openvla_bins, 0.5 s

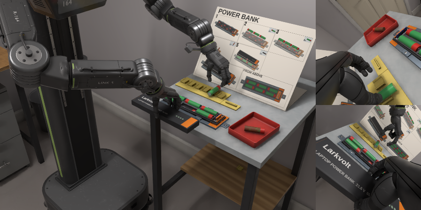R 19 17 1091, 2 83 56, 68 -42 60, 52, tips 12 8 105, 17 72 105, 3 72 105, -11 73 102, -23 67 91. L 223 -89 1274, 2 84 54, -75 -34 57, 45, tips 13 -10 105, 20 -67 105, 5 -67 105, -8 -34 56, -18 -32 50. Base. Camera 708, -2 -83 -56

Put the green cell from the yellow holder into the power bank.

128 128 128 128 128 128 117 128 128 128 128 128 128 128 128 128 128 128 128 128 128 128 127 128 130 129 129 128 136 128 125 129 128 129 128 128 128 128 128 129 128 128 128 128 128 128 128
